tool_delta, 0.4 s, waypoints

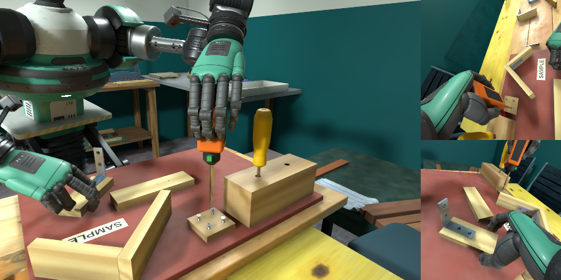R -254 280 445, 14 93 35, 98 -8 -16, 58, tips 15 10 124, 24 83 126, 7 83 125, -10 40 66, -22 39 59. L -4 125 425, 0 100 1, 24 0 97, 35, tips 16 -24 124, 21 -75 125, 4 -74 126, -13 -74 122, -28 -71 109. Base. Camera 312, 0 33 94, 100 0 0

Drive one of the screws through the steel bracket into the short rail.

R500500500i500500500m500500500r500500500l500500500 L498503500500500500485t502458481i499521495m501519493r501507499l500500500 B500500500
